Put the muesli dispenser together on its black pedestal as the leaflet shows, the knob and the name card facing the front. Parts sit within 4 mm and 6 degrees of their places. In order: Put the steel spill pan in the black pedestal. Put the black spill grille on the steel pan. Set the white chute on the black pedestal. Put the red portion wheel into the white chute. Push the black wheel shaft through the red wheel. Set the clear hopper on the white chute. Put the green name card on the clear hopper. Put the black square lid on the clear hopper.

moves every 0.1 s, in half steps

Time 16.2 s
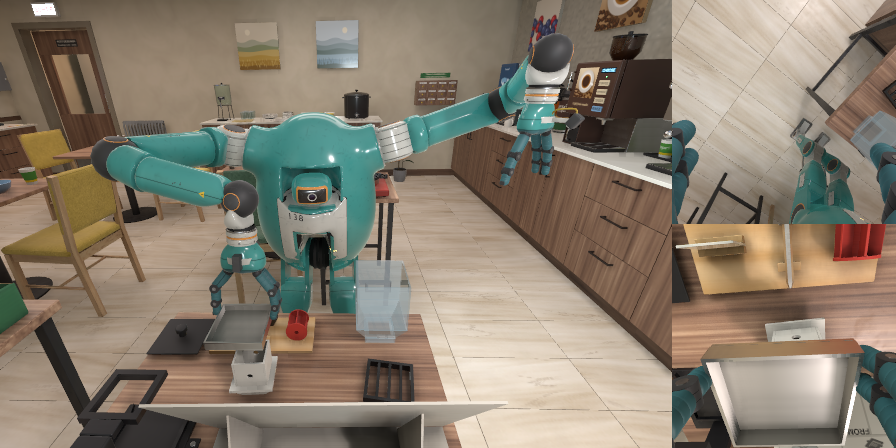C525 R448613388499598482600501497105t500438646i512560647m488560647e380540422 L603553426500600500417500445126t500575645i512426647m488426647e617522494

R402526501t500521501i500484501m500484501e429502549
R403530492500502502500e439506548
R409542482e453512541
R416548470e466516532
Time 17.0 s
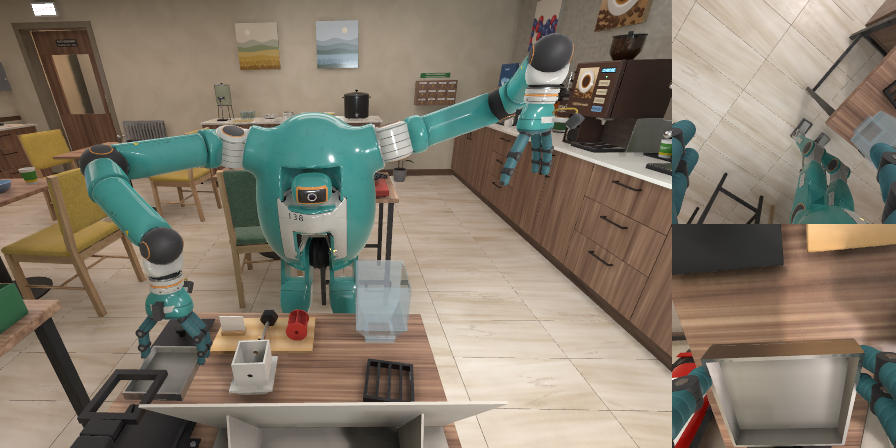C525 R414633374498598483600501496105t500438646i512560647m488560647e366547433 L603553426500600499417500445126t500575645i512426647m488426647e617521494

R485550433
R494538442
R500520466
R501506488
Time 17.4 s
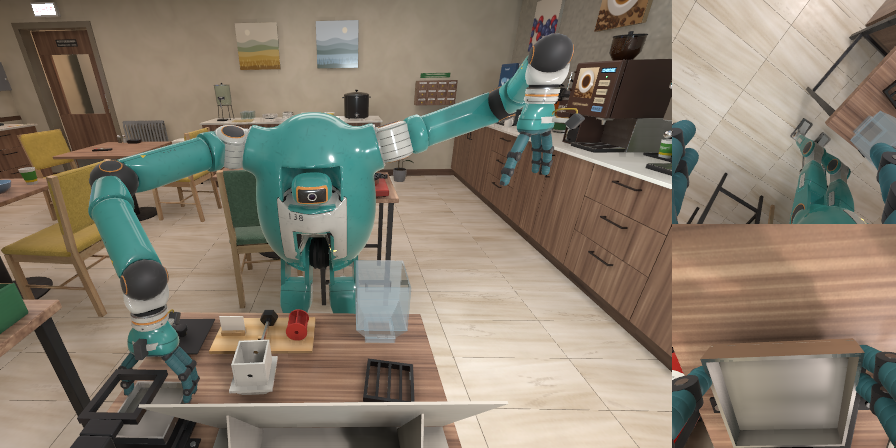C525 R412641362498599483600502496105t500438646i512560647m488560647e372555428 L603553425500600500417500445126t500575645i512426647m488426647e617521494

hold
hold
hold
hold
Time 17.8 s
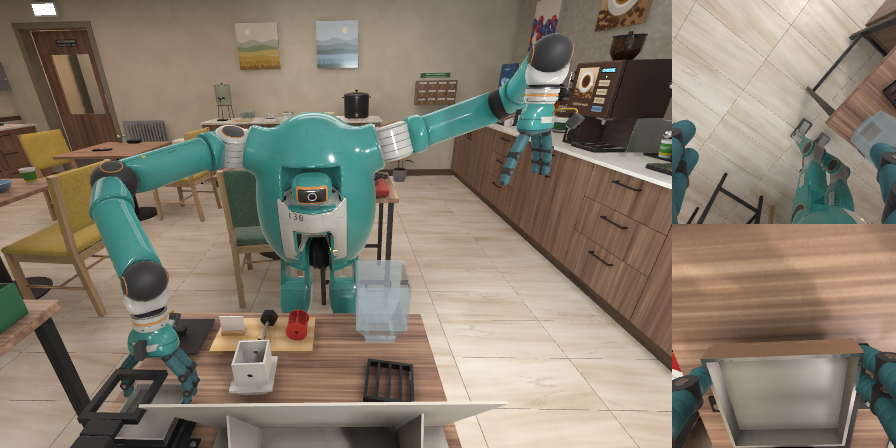C525 R412641362498598482600502496105t500438646i512560647m488560647e372555428 L603553425500600500417500445126t500575645i512426647m488426647e617521494

R504510500496500500500
R510518497
R508520495498500500500
R504516494
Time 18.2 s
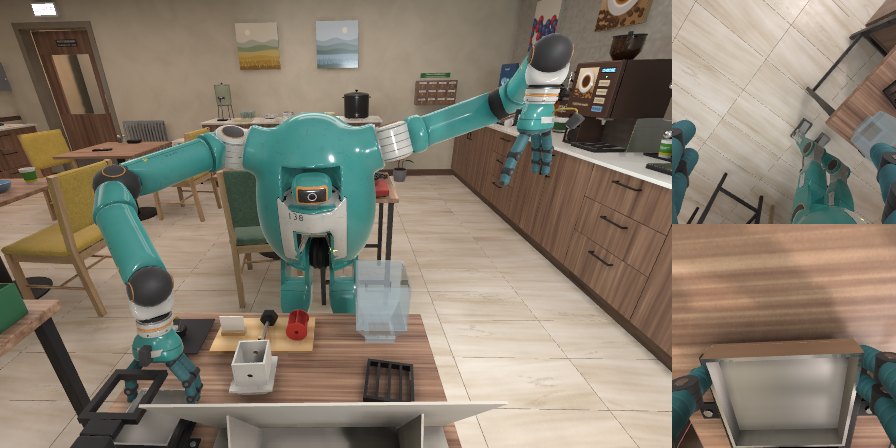C525 R413645361498598481600502496105t500438646i512560647m488560647e373557427 L603553426500600500417500445126t500575645i512426647m488426647e617521494

R500510496
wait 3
Rt500510501i500493501m500493501
Rt500501500i500500501m500500501
Rt500498500i500502500m500502500
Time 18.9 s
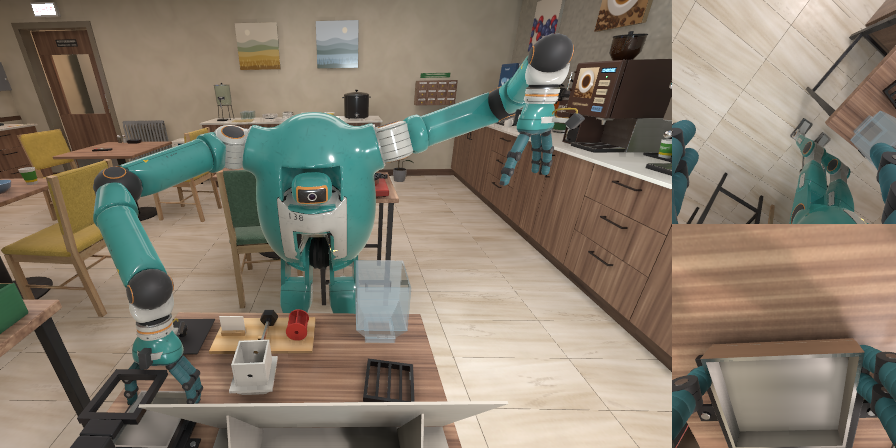C525 R413646361498598480600501496106t500437646i512560647m488560647e374557427 L603553426500600500417500445126t500575645i512426647m488426647e617521494

Rt500497500i500503500m500503500
Rt500496500i500503500m500504500
Rt500494500i500506500m500507500
Rt500496500m500508500
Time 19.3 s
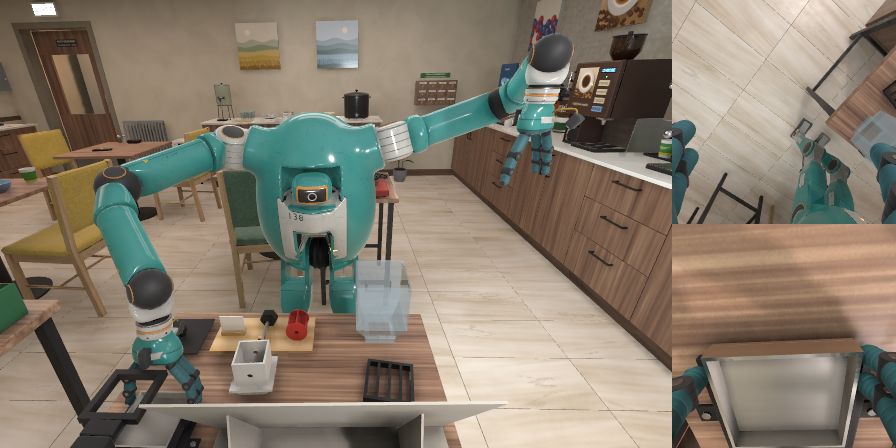C525 R413646361498598480600501496115t500433645i512565647m488564647e374557427 L603553426500600500417500445126t500575645i512426647m488426647e617521494

Rm500506499
Rm500501500
Rm500499500
R501500514502500500500
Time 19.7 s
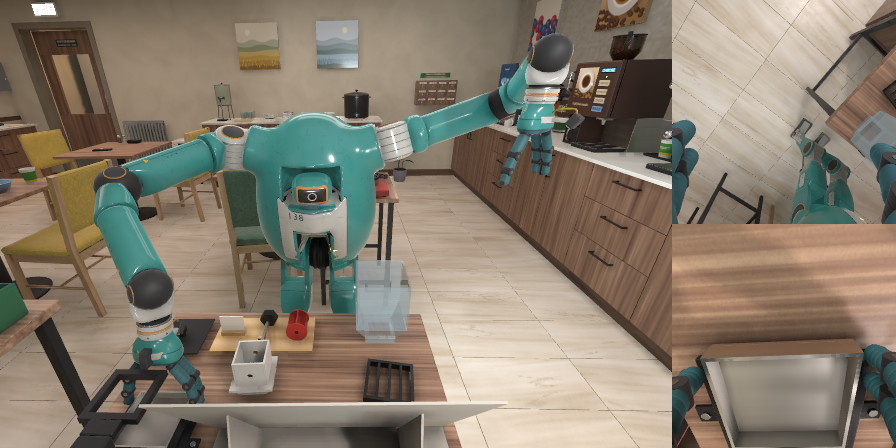C525 R413646361498598480600502496121t500430645i512568647m488569647e374557427 L603553426500600500417500445126t500575645i512426647m488426647e617521494

R500498536506500498500t500501500
R509498543508498497500m500499500
R528500532508498497500e502492496
R537500510
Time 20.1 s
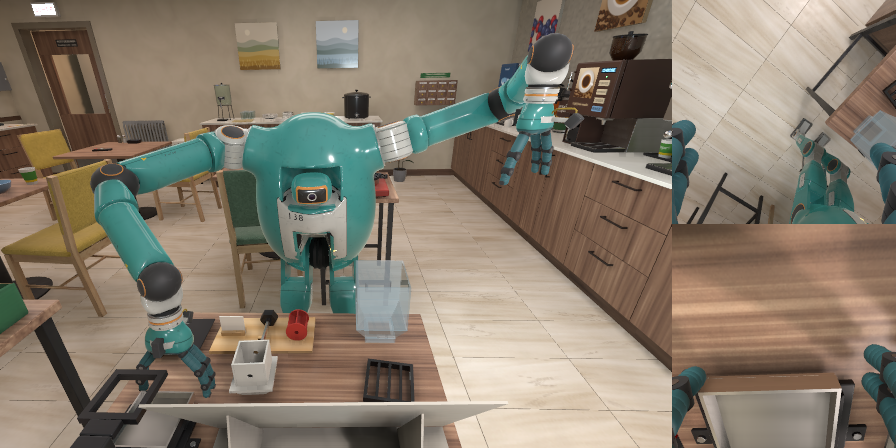C525 R417646369499599486600500497119t500431645i512568647m488568647e372556428 L603553426500600500417500445126t500575645i512426647m488426647e617521494

R531500484
R520498469498500500500
R508500463
R502500464498500500500
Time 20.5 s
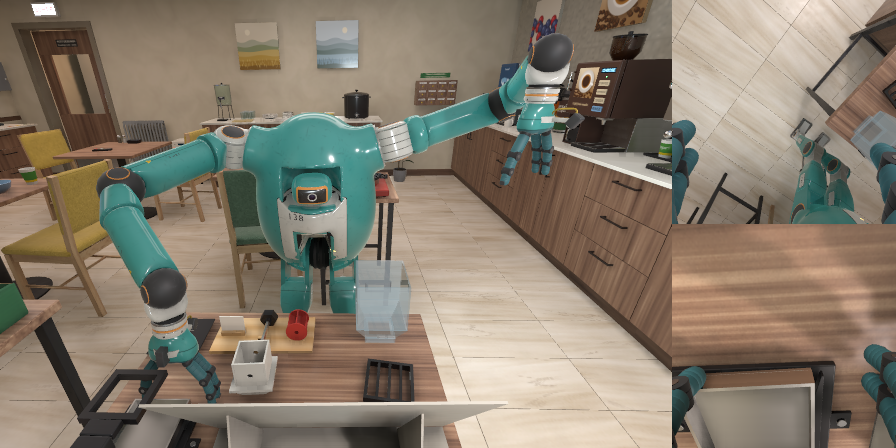C525 R420646362499599485600500497120t500431645i512568647m488568647e377558424 L603553426500600500417500445126t500575645i512426647m488426647e617522494

R500500468496500500500
R499502478
hold
hold
hold
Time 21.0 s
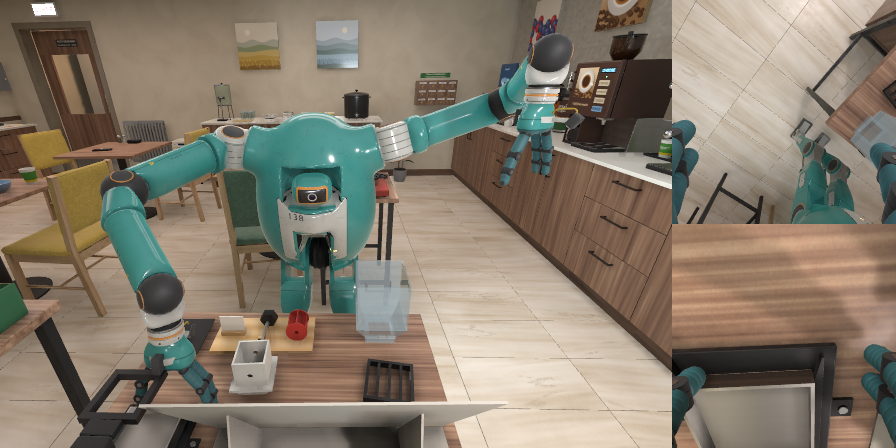C525 R420646358499599483600500497120t500431645i512568647m488568647e380559423 L603553426500600500417500445126t500575645i512426647m488426647e617521494

hold
R499476510502494500500t500502501i500499500m500499500
R497450522502486498500t500511503i500492502m500492502
R502426528502478498500t500522503i500484503m500484503
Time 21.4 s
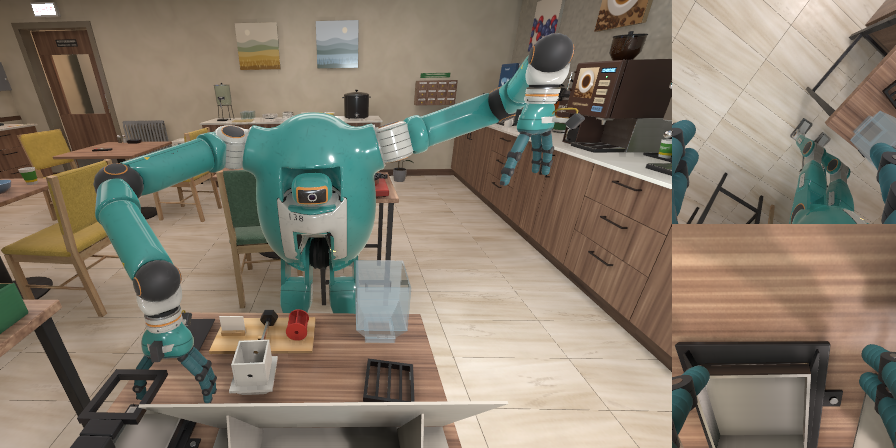C525 R420638362501599484600500504111t500436647i512564648m488564648e376555425 L603553425500600500417500445126t500575645i512426647m488426647e617522494

R506416528502470500500t500528502i500479503m500478503e471446518
R522412523500468500500t500496499i500502499m500502499e483446511
R539418519500466498500t500484497i500510497m500510497e494456504
R563436518502466498500m500514497
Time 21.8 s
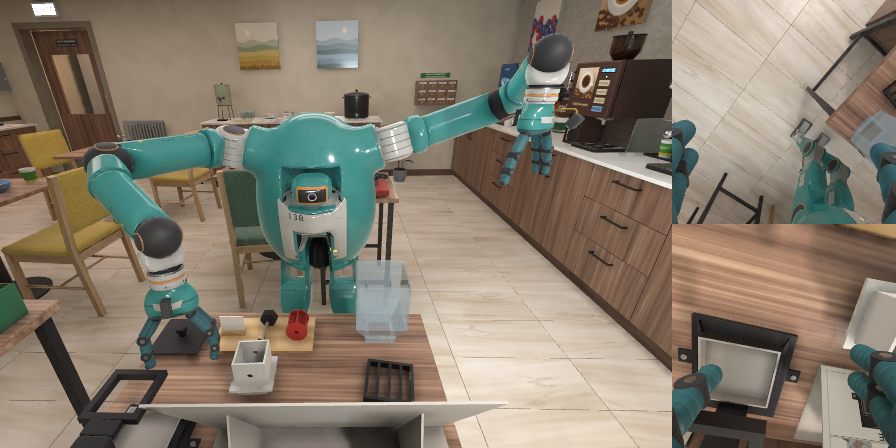C525 R426620367505599484596499529104t500439647i512561648m488560648e372544427 L603553426500600500417500445126t500575645i512426647m488426647e617521494

R581454513500468500500
R593478510500466500500
R599494507500466500500
R597506506500468500500e560508466
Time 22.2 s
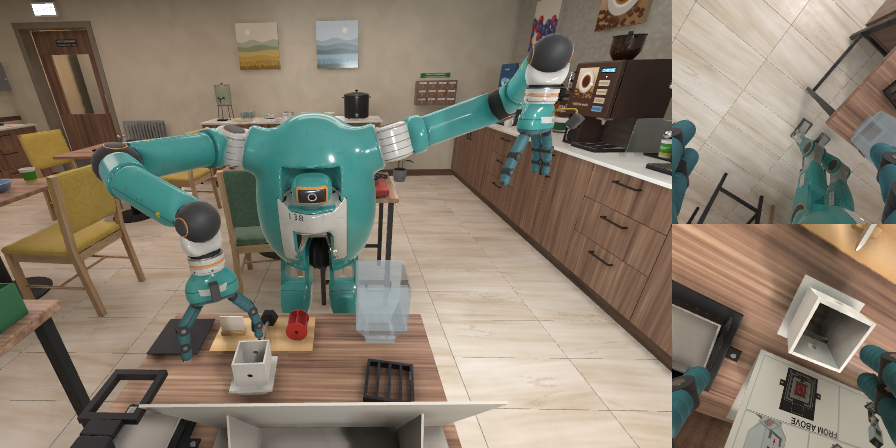C525 R447616369509599486585500552113t500434646i512565647m488564647e381543421 L603553426500600500417500445126t500575645i512426647m488426647e617521494

R597514506500468498500e562510468
R597518508500466498500e566516469
R597522508500466500500e568520473
R595522506500468498500e571522477
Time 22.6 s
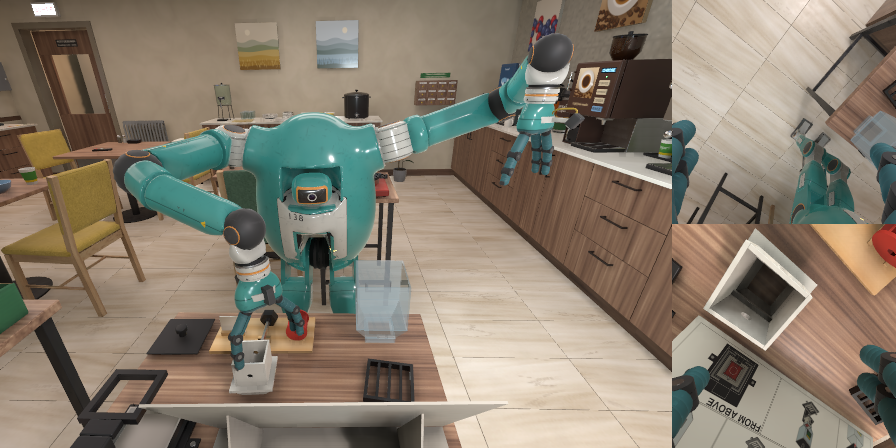C525 R469620371513599489569499572113t500434646i512565647m488564647e396546415 L603553426500600500417500445126t500575645i512426647m488426647e617521494

R595526508500468498500e573524481
R595528508498466498500e577524485
R595530508498466500500e579526489
R593530508498466500500e582528492
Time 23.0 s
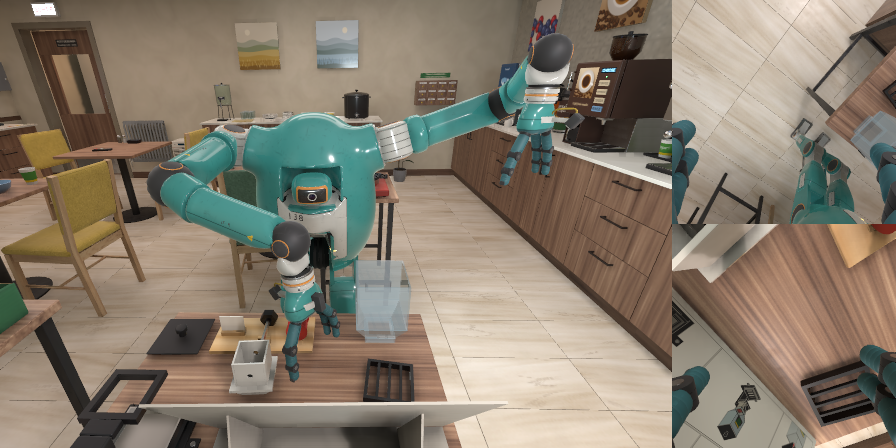C525 R490626373516598492548499588113t500434646i512565647m488564647e413552411 L603553426500600500417500445126t500575645i512426647m488426647e617521494

R593532510500466498500e584528498
R593530508500468498500
R589532510498468500500
R577530511498472500500
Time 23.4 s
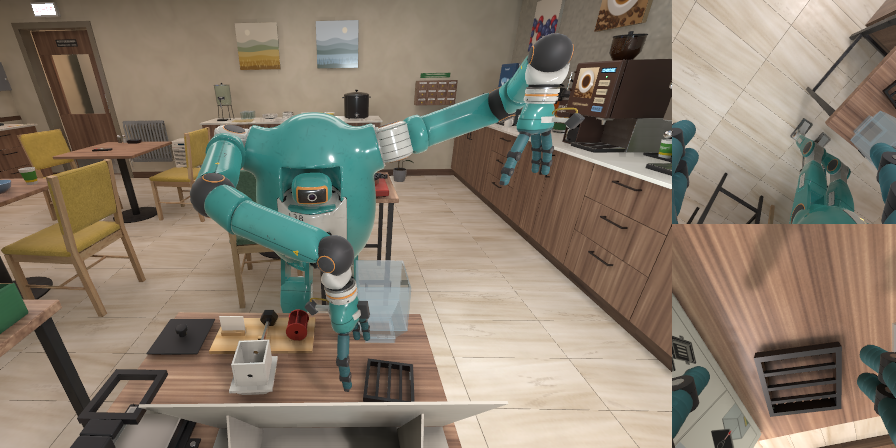C525 R510633375518598496525499597113t500434646i512565647m488565647e433559412 L603553426500600500417500445126t500575645i512426647m488426647e617521494

R561526508498478498500
R532516504498488498500
R510506501
R500500498500498500500
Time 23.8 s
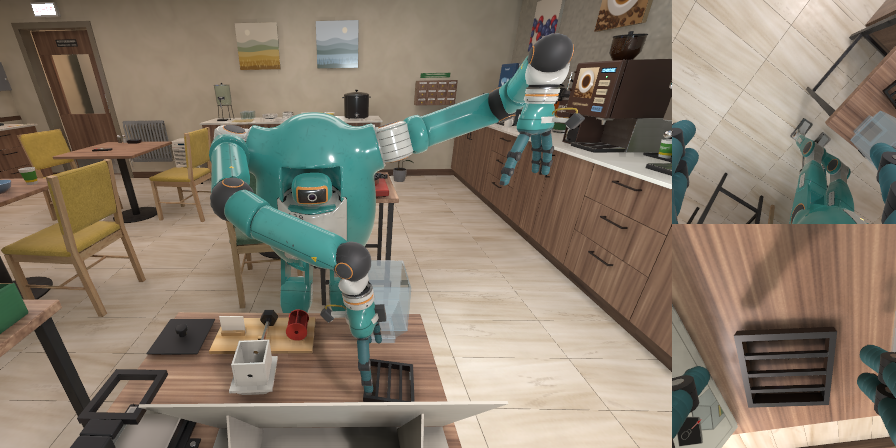C525 R516636375519598497517500599113t500434646i512565647m488565647e442562414 L603553426500600500417500445126t500575645i512426647m488426647e617521494

R500500500
hold
R502504500
R506526500498502498500
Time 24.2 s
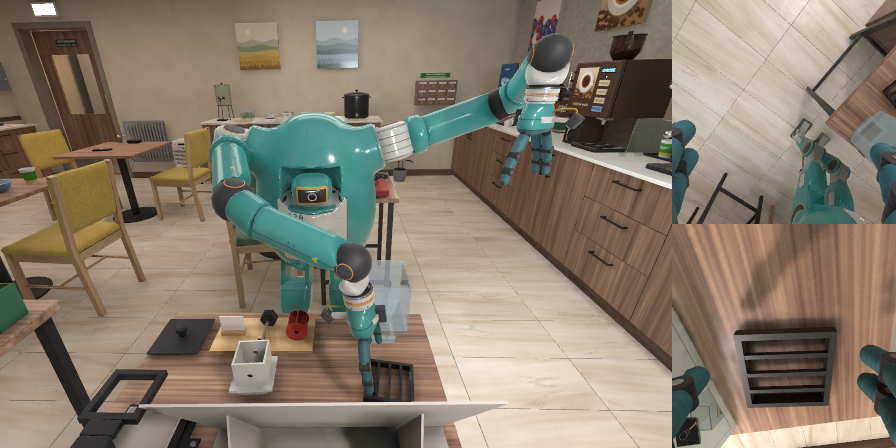C525 R517637375519598497517500599113t500434646i512565647m488565647e443562415 L603553426500600500417500445126t500575645i512426647m488426647e617521494

R510550501498504496500
R508556501
R504548502
R500530500
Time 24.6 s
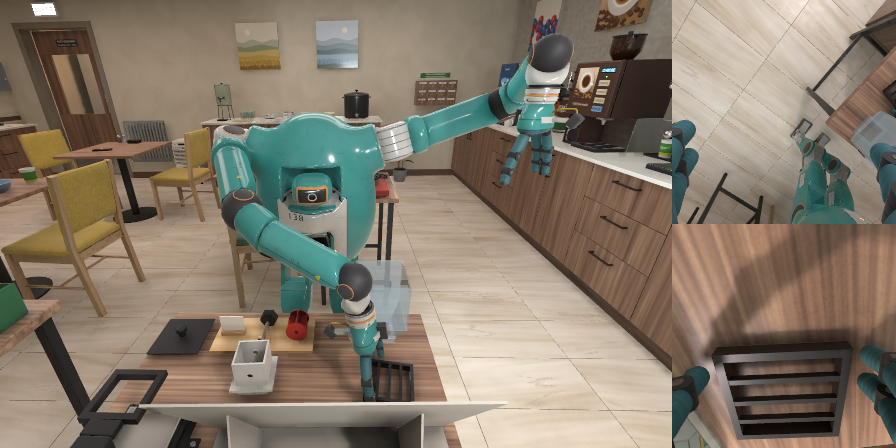C525 R518648376520598496518500598113t500434646i512565647m488565647e446569417 L603553426500600500417500445126t500575645i512426647m488426647e617521494

hold
hold
Rt500506500i500495500m500496500
Rt500507500i500489500m500490500
Ri500494500m500495500
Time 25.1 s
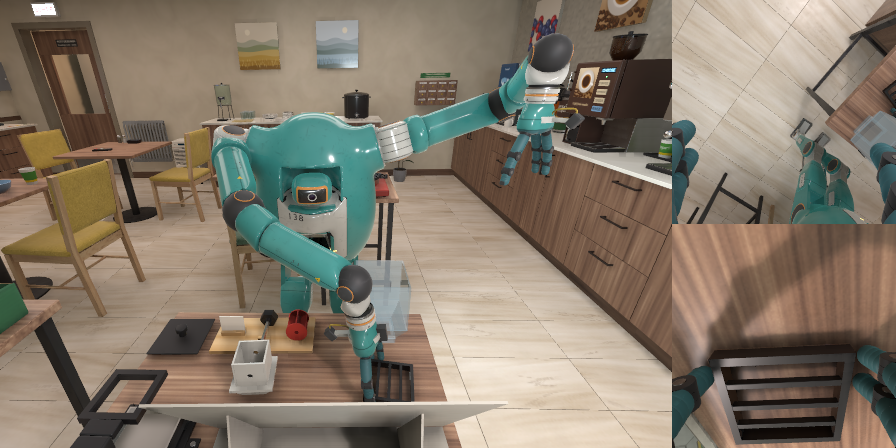C525 R518648376520598496518500598103t500439646i512561646m488559647e447570418 L603553426500600500417500445126t500575645i512426647m488426647e617521494

Ri500494501m500495500
Ri500495501m500497500
hold
Rt500502501m500497501
Rt500517501i500486501m500487501
Rt500530500i500476501m500477500
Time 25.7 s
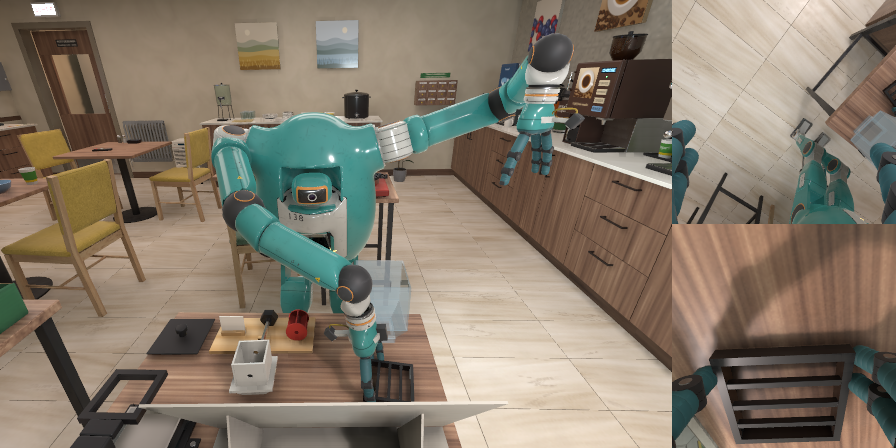C525 R518648376520598496518500598097t500442646i512557646m488556647e447570418 L603553426500600500417500445126t500575645i512426647m488426647e617521494

Rt500532499i500474501m500474500
Rt500531498i500474500m500473499
Rt500528499i500477500m500475500
Rt500525499i500479500m500477500
Rt500522500i500481500m500481500
Rt500518500i500484500m500483500
R498500498t500515501i500487501m500486501
R486488497498498500500t500513501i500488501m500487501
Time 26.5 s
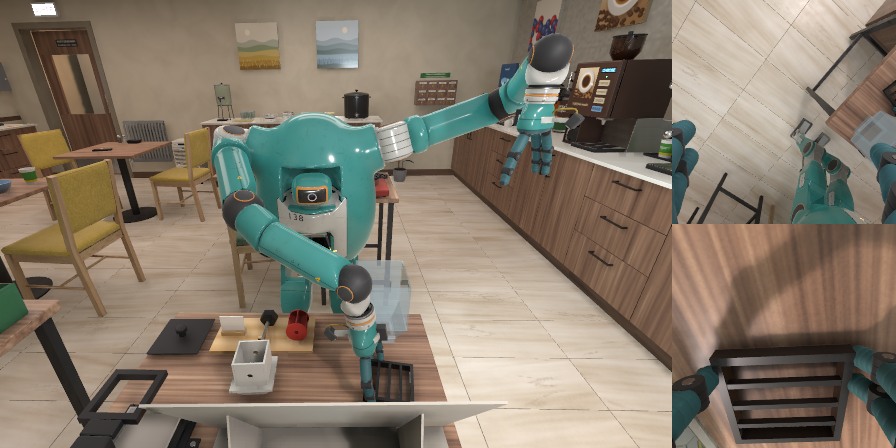C525 R518648376520598496518500598096t500442646i512556646m488556647e446570418 L603553426500600500417500445126t500575645i512426647m488426647e617521494

R470476494500494500500t500512501i500490501m500489501e463476482
R447476488500490500500t500511501i500491501
R429482485500488502500t500510501i500492501m500491501
R419494487502488502500
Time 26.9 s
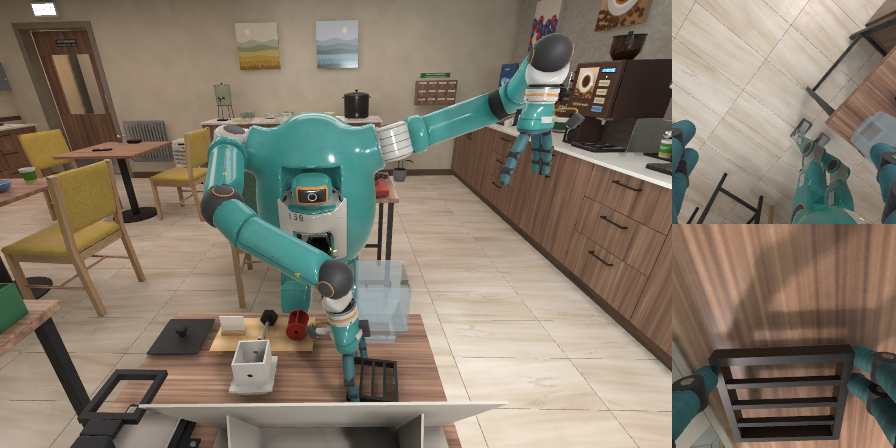C525 R507644373520598497512501599097t500442646i512556646m488555647e435566414 L603553426500600500417500445126t500575645i512426647m488426647e617521494

R421500487502486502500
R431508489502488502500t500512501m500490501
R447512492502492500500t500513501i500491501
R470508496500496500500i500490501m500489501
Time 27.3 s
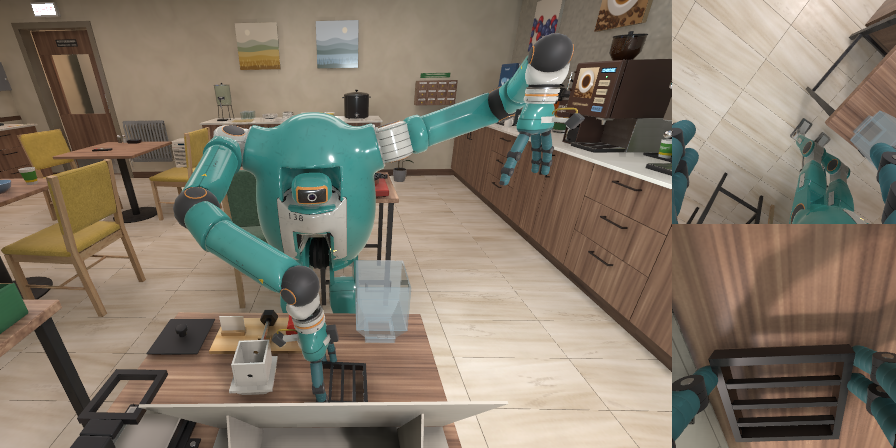C525 R492645371519598499503500600097t500442646i512556647m488556647e422566413 L603553426500600500417500445126t500575645i512426647m488426647e617521494

R490502499500498500500t500514501m500488500
R500500500
hold
hold
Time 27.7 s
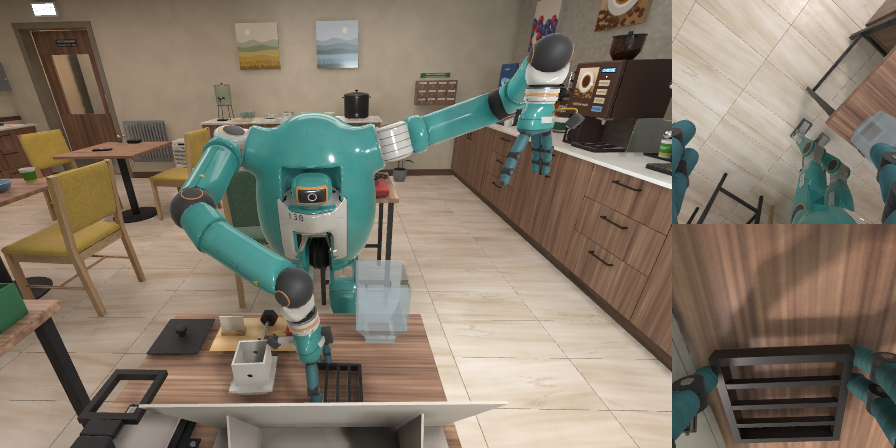C525 R490645371519598499502500600097t500442646i512556647m488555647e421567413 L603553426500600500417500445126t500575645i512426647m488426647e617521494

hold
R500504500t500512501i500491501m500490501
R500510502
R500514502t500511501i500492501
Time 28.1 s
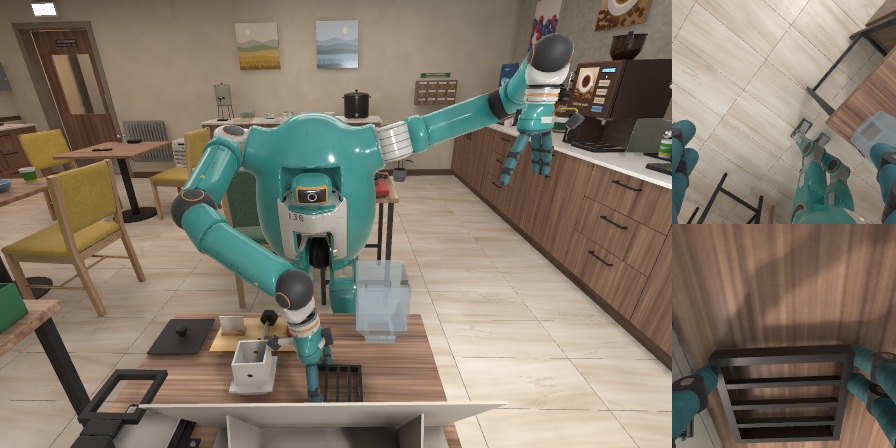C525 R491647371519598499503500600097t500442646i512556647m488555647e421567413 L603553426500600500417500445126t500575645i512426647m488426647e617521494

R500512502t500508501i500494501m500492501
Rt500503500i500498500m500497500
Rt500499500i500501500m500501500
Rt500498500i500502500m500502500
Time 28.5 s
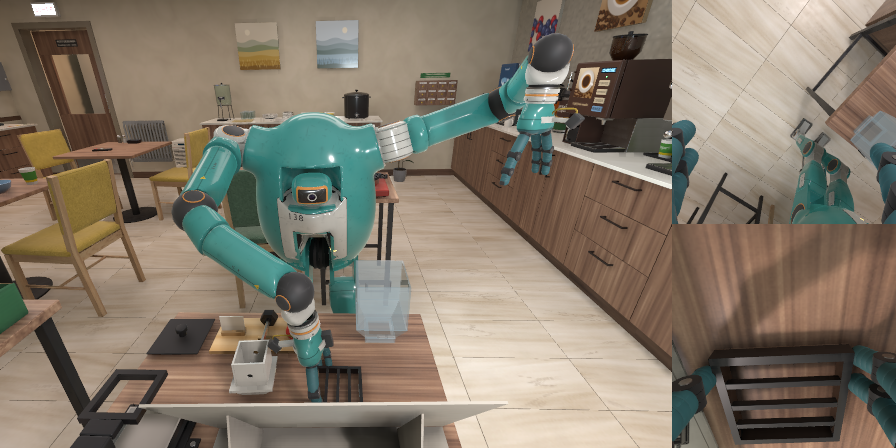C525 R491648371519598499503500600099t500440646i512557647m488556647e421568413 L603553426500600500417500445126t500575645i512426647m488426647e617521494

Rt500497500i500503500m500503500
Rt500496500i500504500m500504500
Rt500496500i500506500m500506500
hold
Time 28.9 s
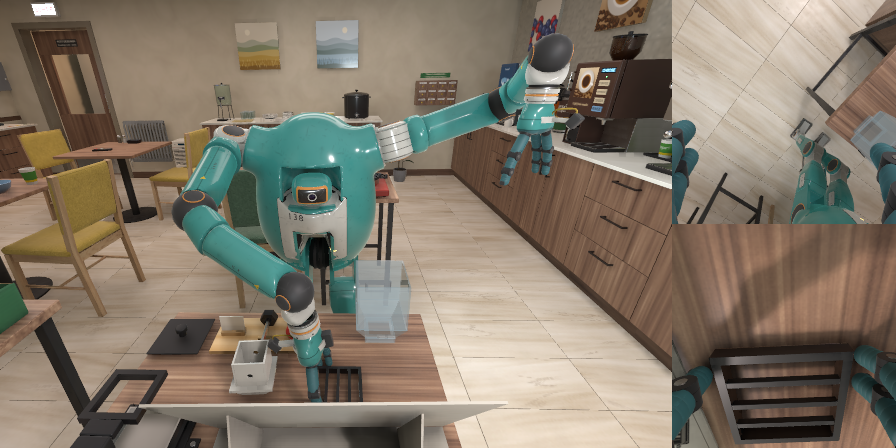C525 R491648371519598499503500600109t500436646i512562647m488561647e421568413 L603553426500600500417500445126t500575645i512426647m488426647e617521494

hold
hold
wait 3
R498476500500502500500t500499500i500502500m500502500e494480494
R498452500502506500500e487466491
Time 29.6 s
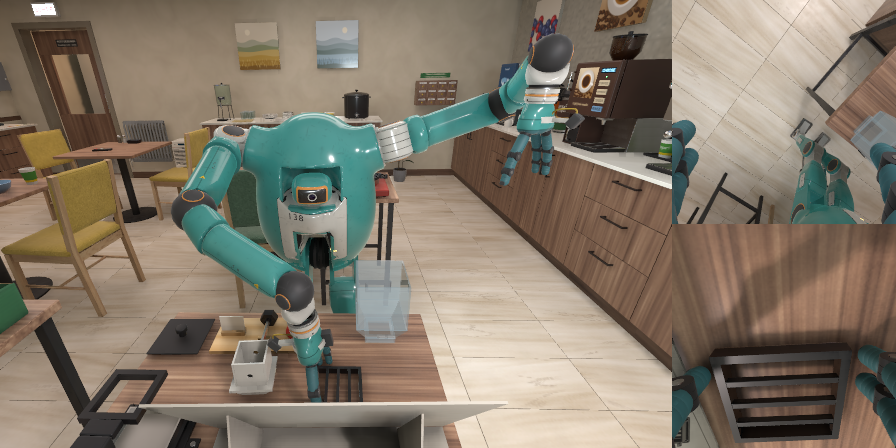C525 R490646371519598499503500600112t500435646i512564647m488563647e421566413 L603553425500600500417500445126t500575645i512426647m488426647e617521494

R500458498500516500500e488472495
R500478502500526500500e490484497
R500484500500532500500e490486499
R502484502500534500500e492486499
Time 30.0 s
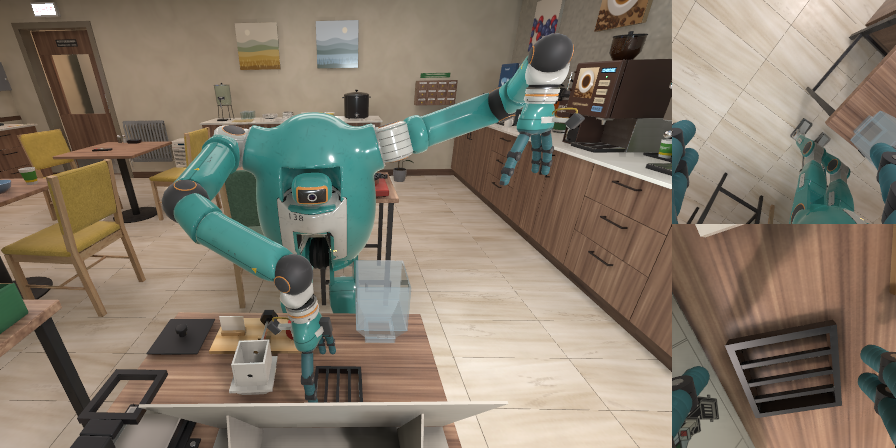C525 R490639371519598496521500598114t500434646i512565647m488565647e418562412 L603553426500600500417500445126t500575645i512426647m488426647e617521494

R502484502500534500500e494486498
R502484502500536500500
R504486504500536500500
R506486506500534500500
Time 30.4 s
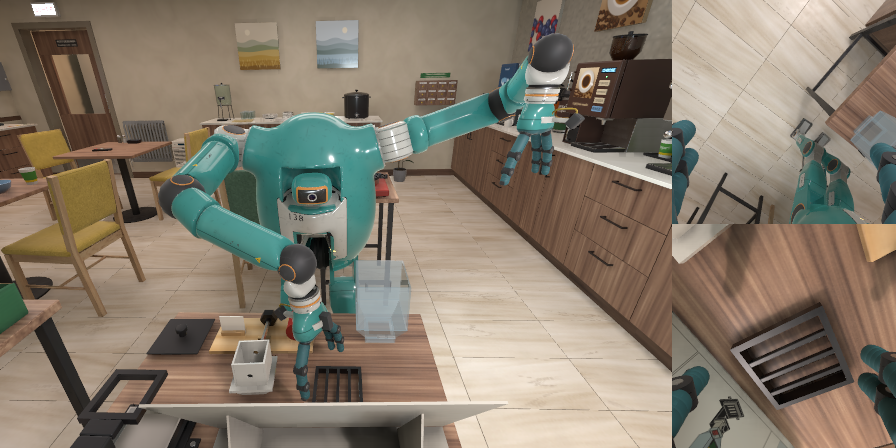C525 R491636372517598491547499588114t500434646i512565647m488565647e417559411 L603553426500600500417500445126t500575645i512426647m488426647e617522494

R506486506498534500500
R509486507498534500500
R509488507500534500500
R511492509500534500500
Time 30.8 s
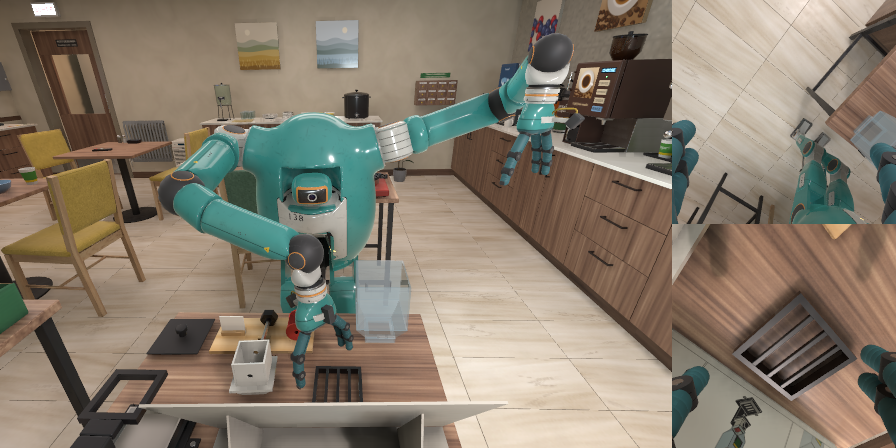C525 R492633373514598487568500573114t500434646i512565647m488565647e418557411 L603553426500600500417500445126t500575645i512426647m488426647e617522494

R513492509500534500500
R513494511500536500500e516488499
R513496509500536500500
R513500511500534500500
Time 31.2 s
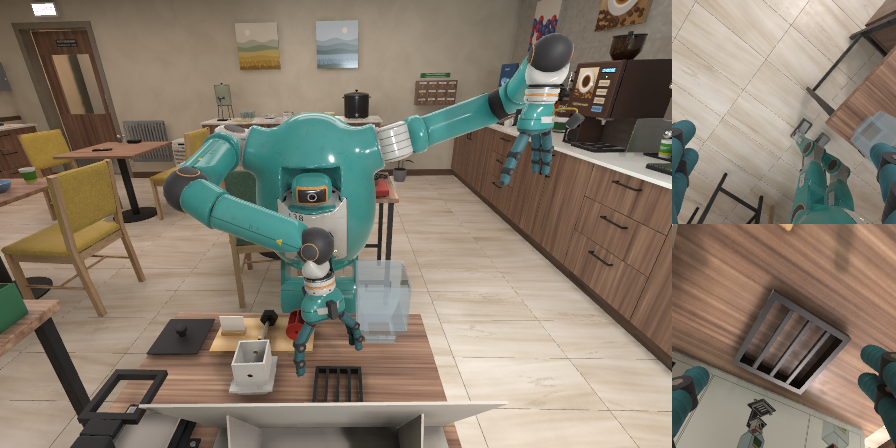C525 R495632375510598484585500552114t500434646i512565647m488565647e422555411 L603553426500600500417500445126t500575645i512426647m488426647e617521494

R511504511500534500500
R511506509498534500500
R511508509498534500500
R511508509500536500500
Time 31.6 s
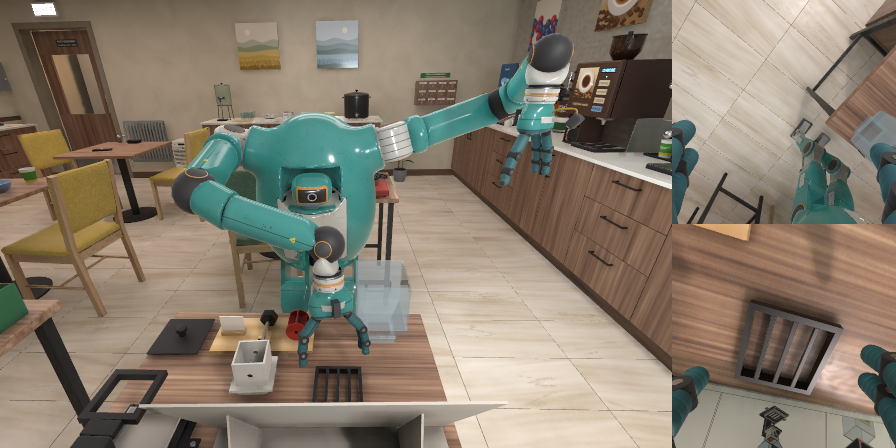C525 R497633378506598481596500528114t500434646i512565647m488565647e426556411 L603553426500600500417500445126t500575645i512426647m488426647e617521494

R511510507500534500500
R508512505500532500500
R504512506500528500500
R504510504500524500500
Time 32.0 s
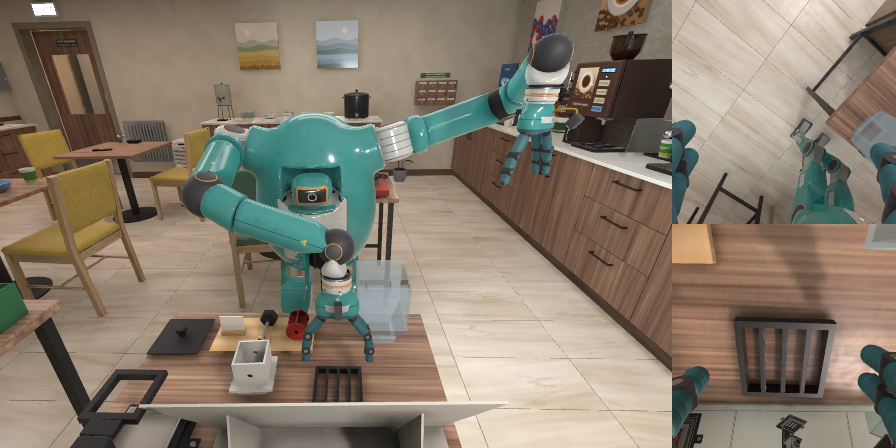C525 R499635379501598481600500503114t500434646i512565647m488565647e430558411 L603553426500600500417500445126t500575645i512426647m488426647e617521494

hold
R500502500500504500500
hold
R500500500
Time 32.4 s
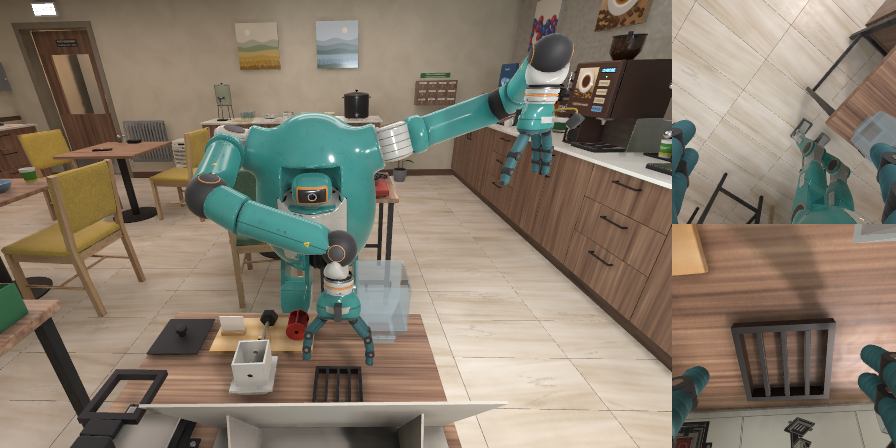C525 R499636379499598481600500497114t500434646i512565647m488565647e431559412 L603553426500600500417500445126t500575645i512426647m488426647e617521494

R500504500
R500528502500498498500e502508502
R500552504
R500556504500498500500
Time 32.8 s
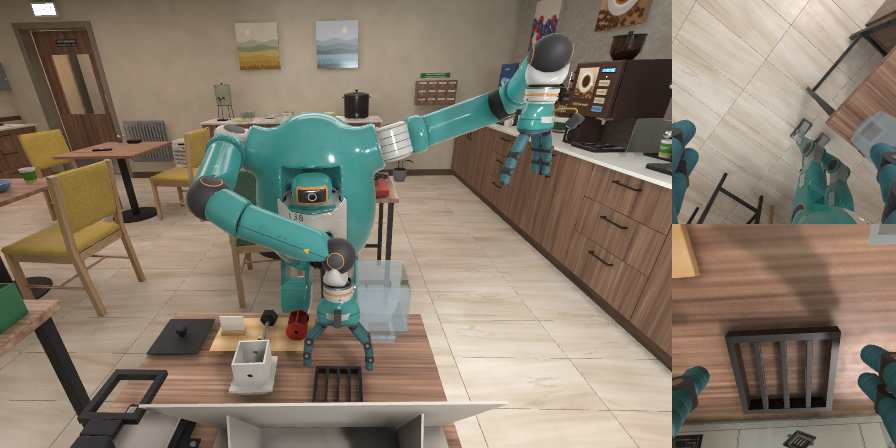C525 R499642380500598481600499498114t500434646i512565647m488565647e431561412 L603553426500600500417500445126t500575645i512426647m488426647e617521494

R500550502
R500528500
hold
R500502500
